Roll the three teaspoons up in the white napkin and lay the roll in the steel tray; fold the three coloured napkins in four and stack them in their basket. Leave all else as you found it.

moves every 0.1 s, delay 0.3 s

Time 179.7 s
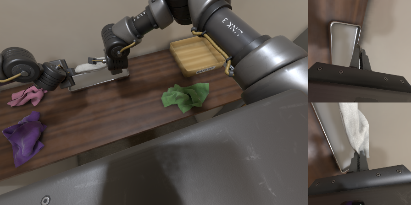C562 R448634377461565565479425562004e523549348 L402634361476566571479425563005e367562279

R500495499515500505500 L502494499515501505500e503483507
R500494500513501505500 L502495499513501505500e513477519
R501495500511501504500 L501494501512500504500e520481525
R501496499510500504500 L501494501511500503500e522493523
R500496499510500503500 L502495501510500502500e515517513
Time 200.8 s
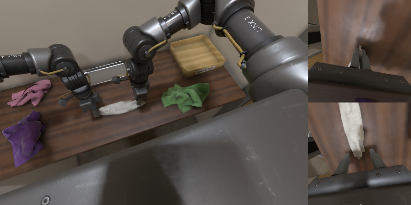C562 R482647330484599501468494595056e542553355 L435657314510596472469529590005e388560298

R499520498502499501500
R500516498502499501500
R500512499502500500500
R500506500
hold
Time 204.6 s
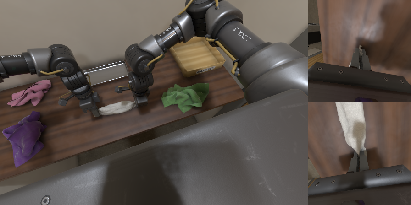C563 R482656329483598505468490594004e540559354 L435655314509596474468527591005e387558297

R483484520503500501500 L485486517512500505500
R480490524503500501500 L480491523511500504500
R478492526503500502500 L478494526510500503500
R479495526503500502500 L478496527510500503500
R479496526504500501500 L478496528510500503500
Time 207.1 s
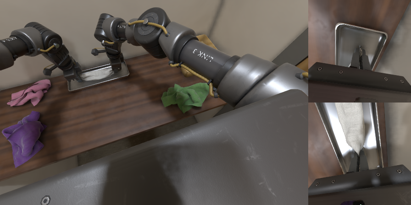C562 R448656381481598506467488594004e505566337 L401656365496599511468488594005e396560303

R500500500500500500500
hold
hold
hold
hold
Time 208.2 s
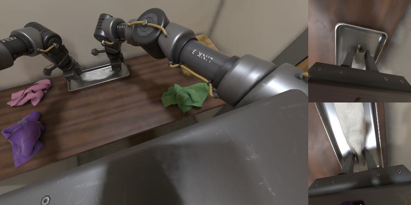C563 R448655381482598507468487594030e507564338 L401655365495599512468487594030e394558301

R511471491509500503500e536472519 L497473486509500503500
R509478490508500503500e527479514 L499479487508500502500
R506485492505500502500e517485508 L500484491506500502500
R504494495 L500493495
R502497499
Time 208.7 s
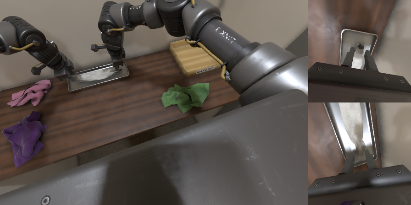C562 R453642379478595520469474592030e524552349 L398643360491597524469474591030e380548292

R501500500500500500500
L500500500
hold
R499499499 L500498499
R499495500e499495500 L500495500e500494499
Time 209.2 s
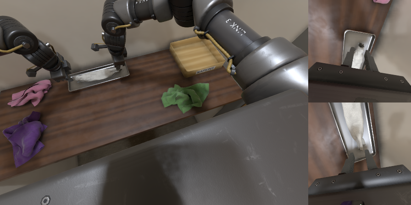C563 R454640377477594523470470591030e526550350 L398640358490595528469470590030e378547290

R500489500e500489500 L500489500e500489500
R501483500e501483500 L500483500e500483500
R501478499e501480500 L501478500e500479500
R500475499e501478500 L501476499e500478500
R500475500e500476500 L500475500e499477499
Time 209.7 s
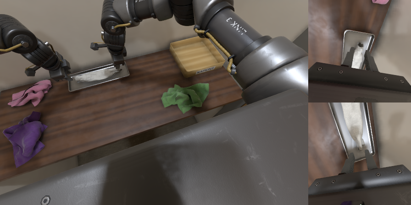C563 R454639377476594523470470591030e526549350 L398639358490595528469470590030e378546290

R500477500e500477500 L499476500e499477500
R500477500e500477500 L500476500e500476500
R500476500e500476500 L501476500e500476500
R501477500e500476500 L501477500e500477500
R500476500e500476500 L500476500e500476500
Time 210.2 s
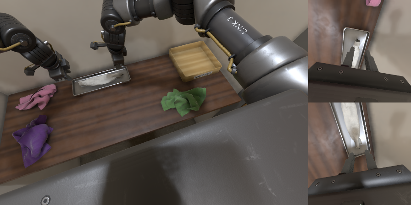C562 R454638377476594523470470591030e526548350 L398638358490595528469470590030e378544290

R500476500e500476500 L500476500e500476500
R500476500e500477500 L500477500e500476500
R500476499e500476500 L500476499e500476500
R500477500e500477500 L500476499e500477500
R500477500e500477500 L500477500e500478500
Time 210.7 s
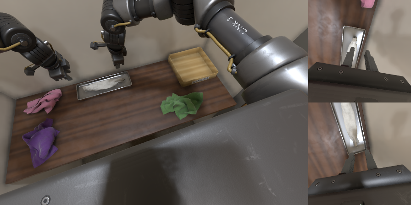C562 R454638377477594523470470591030e526548350 L398638358490595528469470590030e378545290

R500478500e500478500 L500478500e500478500
R500479500e500478500 L500479500e500478500
R500478500e500478500 L500478500e500478500
R500477500e500478500 L500478500e500478500
R500480499e500480500 L501480500e500479500
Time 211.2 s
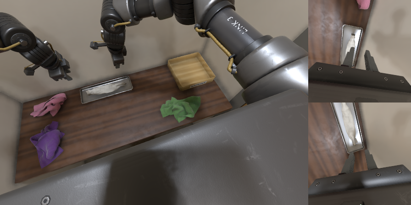C562 R454638377476594523470470591030e526549350 L398638358490595528469470590030e378546290

R500485499e499482500 L501484500e501482501
R500490500 L500490500e501487501
Le500495500
hold
hold
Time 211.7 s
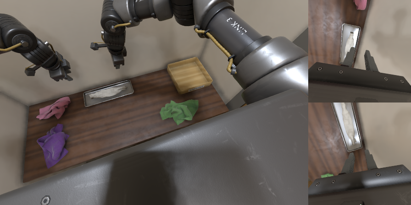C562 R454639377476594523470470591030e525549350 L398639358490595528469470590030e378546291

hold
hold
R502500499 L501500499
R508505500503500500500 L504505499503500501500
R516512501506500501500 L508511498506500502500
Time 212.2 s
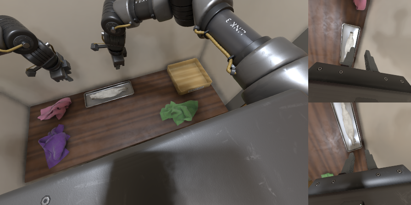C562 R454639377477594523470470591030e526550350 L398640358490595528469470590030e378547290

R527519503510501501500 L513519497509500503500
R535524504513502501500 L518524497511500504500
R539528503514502501500 L520527496513500504500
R539528503514502501500 L520526496514500504500
R539527503514502501500e524519504 L519527496514500505500
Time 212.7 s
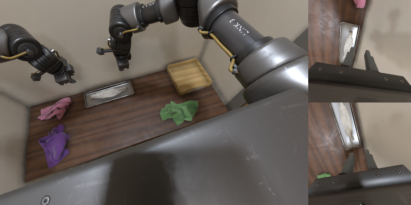C562 R464647378476590535471459586030e535554353 L403647357486591539470459586030e377553290

R538527503515502501500e523519504 L519528496513500505500
R538528503515502502500e526527501 L519527496513500505500
R537526503514502502500e530533499 L518525496513501504500
R533521502512502501500e530531498 L516521496511501503500
R524515501509501500500e524524497 L512516496508500503500
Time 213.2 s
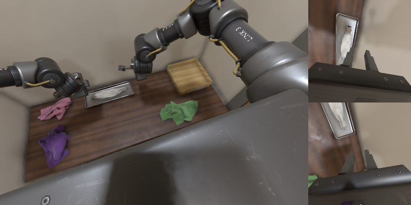C562 R482659379476579556474439575030e548565355 L412659355480580557474440575030e380567291

R512507501505501500500 L506507498
L502503499502500500500
hold
hold
hold
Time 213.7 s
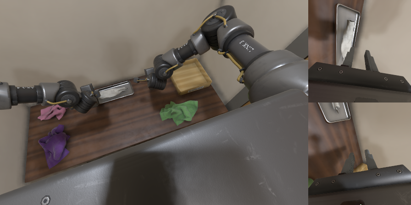C562 R493668380477569568477428566030e557575354 L418668354476570568477428566030e383575292

hold
hold
hold
L500500500
hold
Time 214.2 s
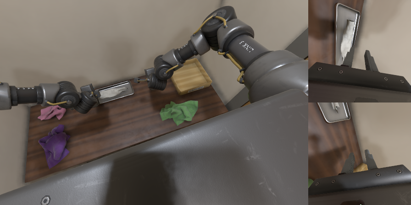C562 R494668380477570568477428566030e557575354 L418668354477570568477428566030e383575291

R500500500
hold
hold
Re509508499
R499500499e524523495
Re534534490
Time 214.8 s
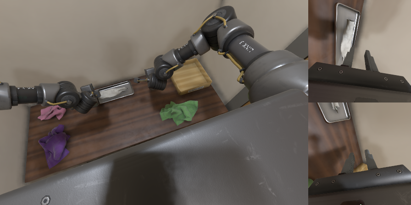C562 R494668380477570568477428566030e557575354 L418668354477570568477428566030e384575292

Re534537486
Re531537483
Re527536481
Re523535479
Re520534478
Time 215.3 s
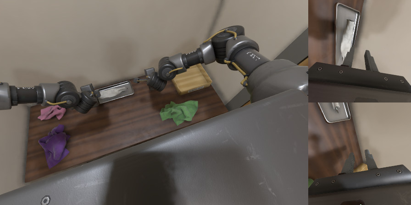C562 R493668380477570568477428566030e571590349 L418668354477570568477428566030e383575291

Re516533476
Re513533474
R500499500e509531474
Re506530474
Re503529472
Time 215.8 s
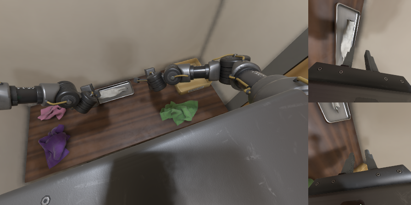C562 R494668380477570568477429566030e580609336 L418668354477570568477428566030e384575291

Re500528471
Re496527471
Re493526470
R500499501e490525469
Re486524468
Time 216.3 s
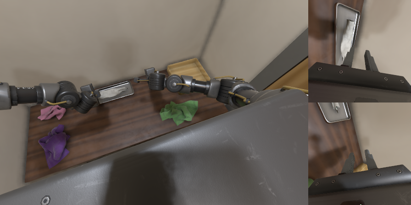C562 R493668380477570567477429566030e581624321 L418668354477570568477428566030e384575292

Re482523467
Re483518472
R500500500
hold
hold
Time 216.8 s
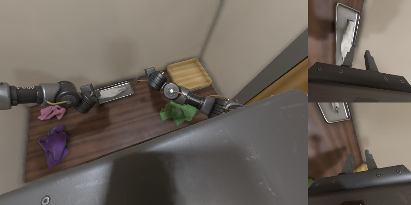C562 R494668380477570567477429566030e573636305 L418668354477570568477428566030e384575292

hold
hold
R510501497498500499510
R521504493495500498500
R535507490491500497500
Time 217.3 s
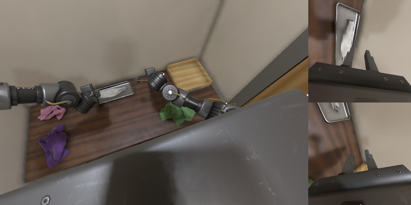C562 R493668380477570568477428566030e572637304 L418668354477570568477428566030e383575291

R545508488488500497500
R552509487487500496500
R553509486487500495500
R553509486487500495500
R552510486486500495500
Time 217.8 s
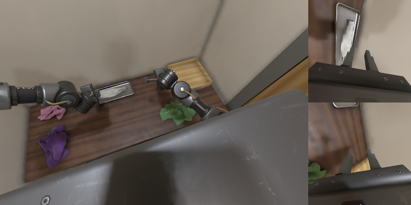C562 R511671375480581556474441576040e572643288 L418667354477570568477428566030e383575291

R551510486486500495500
R552509486487500494500e465496499
R552508486487500494500e481496506
R552507487487501495500
R552507487486501495500
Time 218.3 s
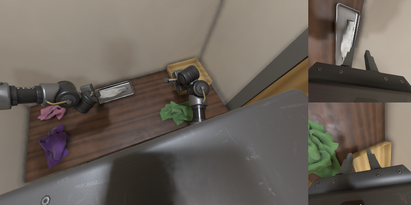C562 R539676368487593535469463588040e547645276 L418668354477570568477428566030e384575292

R550507487487500495500
R541505490489500496500
R529503494492500497500
R516501497
hold
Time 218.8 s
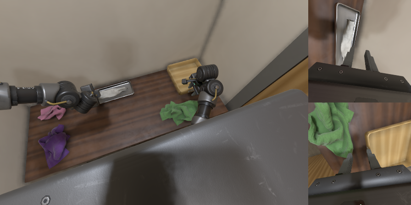C562 R564680360495599514467485593040e547644282 L418668354477570568477428566030e384575291

R500499500
hold
hold
hold
R492500495499500500493
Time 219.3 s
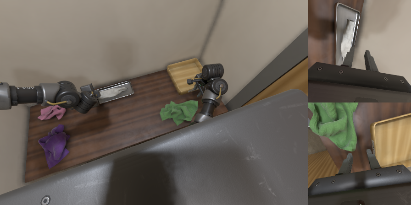C562 R568681360496599510467489594040e549644284 L418668354477570568477428566030e384575292

R481500488
R467501480499500499500
R458502475498500499493
R456503472498500499500
R455505472498500499500e499503471
R456507472498500500500e505503473
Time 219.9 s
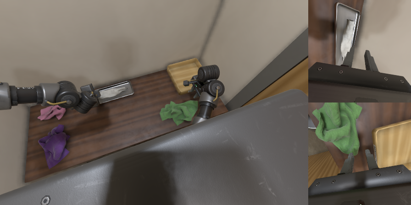C562 R558681354497600509467491594028e546645276 L418668354477570568477428566030e384575291

R457509472497500500500
R458513472497500500500
R459519473497500499497
R463527475497500499500
R468532477497500500500
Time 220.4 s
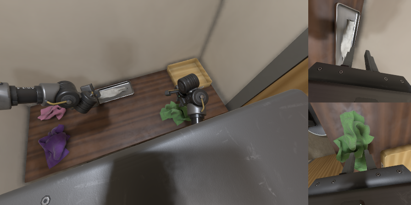C562 R535684340499600505467495594028e547646263 L418668354477570568477428566030e383575292

R476530482
R483523487498500500500
R491512494
hold
hold
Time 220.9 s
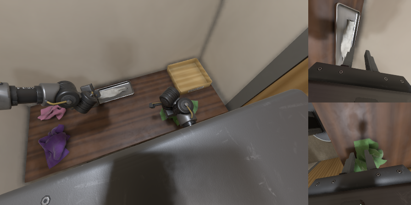C562 R519698328500600501467500595025e555647261 L418668354477570568477428566030e384575291

R500500500
hold
hold
hold
R501505500
R501510500
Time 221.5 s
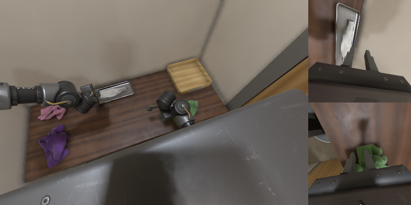C562 R518700327501600500467501595025e555647262 L418668354477570568477428566030e384575292

R501515500500500501500
R500518500
R501517500
R501513500
R500506500
hold
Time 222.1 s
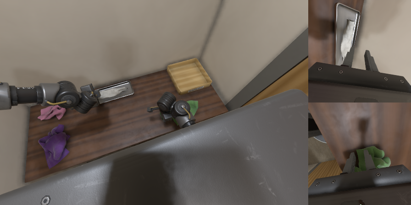C562 R518706327500600499467501595025e559647264 L418668354477570568477428566030e384575292

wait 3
R500501500
hold
R500501500
hold
hold
R500502500
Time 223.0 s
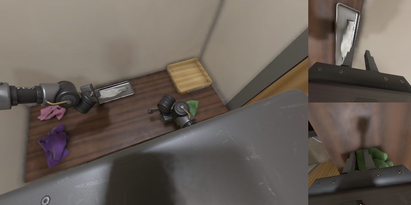C562 R518709327500600500467500595025e560647265 L418668354477570568477428566030e384575292

hold
hold
R500501500500500500493
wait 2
R500501500500500500493
hold
R500502500500500500496
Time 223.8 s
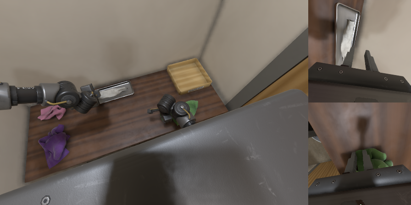C562 R518709327500600500467500595012e560647265 L418668354477570568477428566030e384575292

hold
R500502499499500500497
hold
hold
R501501500
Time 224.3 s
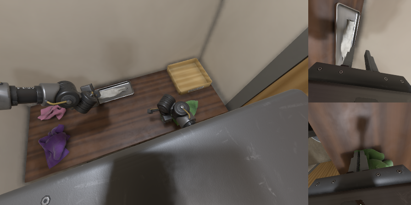C562 R518709328500600500467500595000e560647265 L418668354477570568477428566030e384575292

hold
R500502499
hold
hold
hold
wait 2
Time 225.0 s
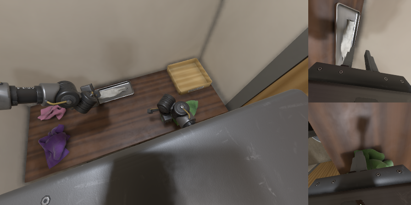C562 R518709327500600500467500595000e560647265 L418668354477570568477428566030e384575292

hold
hold
R501492499
R501485498
R500487498
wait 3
R500500501500501500524
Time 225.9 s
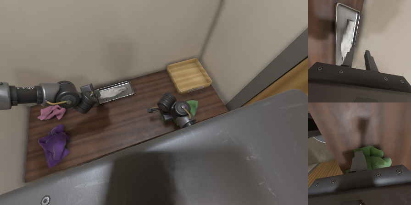C562 R518704327500600500467500595000e558647262 L418668354477570568477428566030e384575292

R500500500
hold
hold
hold
hold
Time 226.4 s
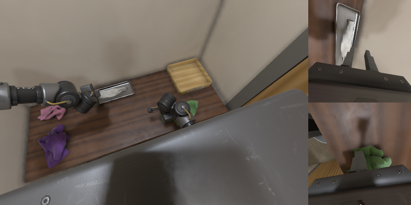C562 R518705327500600500468500595009e558647262 L418668354477570568477428566030e384575291

hold
hold
R499507501500499500500
R498513502
R499512502
hold
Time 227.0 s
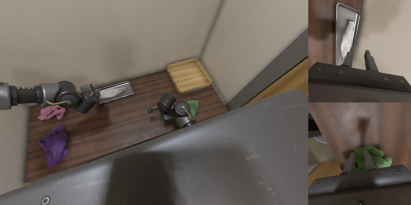C562 R518705327500600500468500595024e558647263 L418668354477570568477428566030e384575292

hold
hold
hold
hold
R500501500
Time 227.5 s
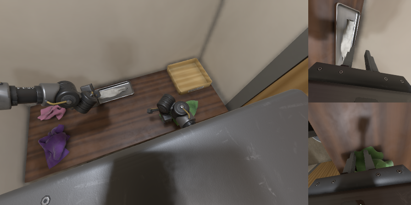C562 R518708327500600500467500595024e560647265 L418668354477570568477428566030e384575292

R500502500
R500503500
hold
hold
R500503500500500500500
hold
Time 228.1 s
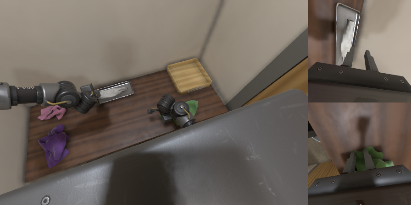C562 R518709328500600500467500595024e560647265 L418667354477570568477428566030e384575292

hold
R500502500500500500493
hold
hold
hold
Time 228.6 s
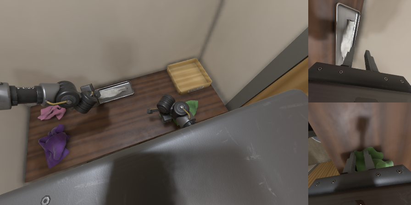C562 R518709328500600501467499595024e561647265 L418668354477570568477428566030e384575292

R501503499499500500493
hold
R500502499499500500496
hold
hold
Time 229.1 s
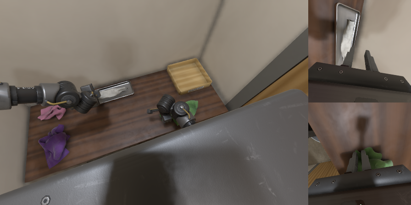C562 R518709328500600501467499594011e561647265 L418668354477570568477428566030e384575292

hold
R500502500500500500497
R500502500500500500504
R500503500500500500504
hold
R501502499
hold
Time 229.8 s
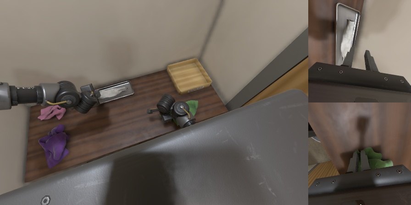C562 R518709328500600501467499594008e561647265 L418668354477570568477428566030e384575292

hold
R500502500499500500500
hold
hold
R500498500
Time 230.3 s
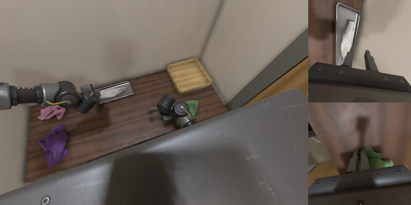C562 R518709328500600501467499594008e560647265 L418668354477570568477428566030e384575292

R500496500501500500500
R499493500502500501504
R499490500502500501504
R499487499502500501500
R499487499
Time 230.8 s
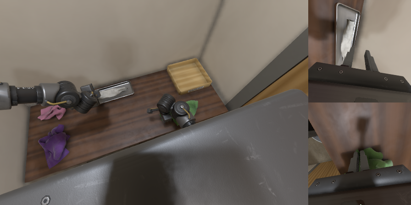C562 R518707327500600501467499594002e560647264 L418668354477570568477428566030e384575292

R499489500502500500500
R498493500
R499496500
hold
hold
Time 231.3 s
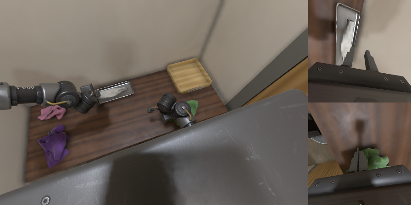C562 R517701327499600505467495594002e560647262 L418668354477570568477428566030e384575292

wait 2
R499495503503503502500 L501501497500500498515
R498489506506506504500 L502501495500501495500e490502491
R497483508509509506500 L502502491500501491500e482505483
R497478510511512507500 L503503488500501488500e477508477
R496476511513513507500 L503503488501501487500e477510475
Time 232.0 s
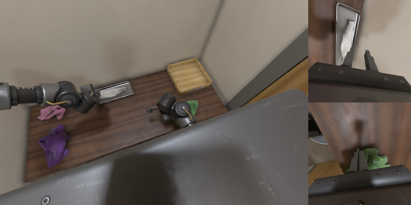C563 R516700328497600507470492595002e561647261 L418668353478570568476429566030e382575290

R496475513513514508500 L503502489501501487500e480507477
R496477512509514509500 L503502490500501488500
R495478512506514511500 L504502491500501489500
R493479510503515512500 L503503491500501491500
R492478509501515512500 L501502491501501492500e490507484
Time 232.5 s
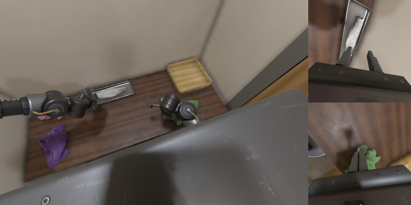C562 R515688334489595529493470595002e575646265 L420669348494573568462435566045e372579280

R490478509500515512500 L502502492501501492500e490510482
R489478509501515512500 L502502492500501492500e490510482
R489478510501515513500 L502502492500500492500e492507485
R489479511500515513500 L503501494500500492500
R488479510500516513500 L502501493500501492500
